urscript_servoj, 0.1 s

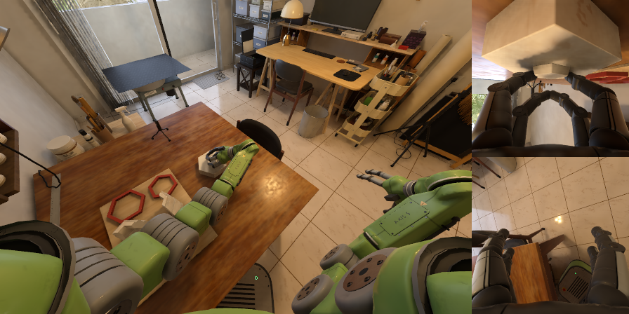R joints 54 -10 54 93 137 148 -131, 399 -519 193, 44 -15 -88, -81 -48 -33, 126, tips 18 -74 147, 18 74 147, -18 74 147, -18 -74 147. L joints -25 36 7 47 -14 -120 45, 636 160 68, 24 79 -57, -96 29 0, 41, tips 18 29 146, 18 -28 146, -18 -5 145, -18 4 145. Torso joints 691. Base. Camera 109 1 733, 63 2 -78, 4 -100 0
servoj([0.9428, -0.1664, 0.9373, 1.6244, 2.3881, 2.5844, -2.2899]) # right
rq_move(0) # right
set_thumb([0.018, -0.074, 0.147]) # right
set_index([0.018, 0.074, 0.147]) # right
set_middle([-0.018, 0.074, 0.147]) # right
set_ring([-0.018, -0.074, 0.147]) # right
servoj([-0.4417, 0.6354, 0.1199, 0.8273, -0.2464, -2.0965, 0.7922]) # left
rq_move(172) # left
set_thumb([0.018, 0.029, 0.146]) # left
set_index([0.018, -0.028, 0.146]) # left
set_middle([-0.018, -0.005, 0.145]) # left
set_ring([-0.018, 0.004, 0.145]) # left
set_torso([0.691])
set_base([0.000, 0.000, 0.0000])

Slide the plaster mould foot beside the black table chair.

servoj([0.9434, -0.1659, 0.9372, 1.6238, 2.3889, 2.5846, -2.2904]) # right
servoj([-0.5250, 0.6272, 0.1333, 0.8186, -0.1717, -2.2124, 0.9151]) # left
rq_move(202) # left
set_thumb([0.018, -0.005, 0.131]) # left
set_index([0.018, 0.020, 0.120]) # left
set_middle([-0.018, 0.035, 0.113]) # left
set_ring([-0.018, -0.035, 0.113]) # left
set_base([0.000, 0.000, 0.0005])
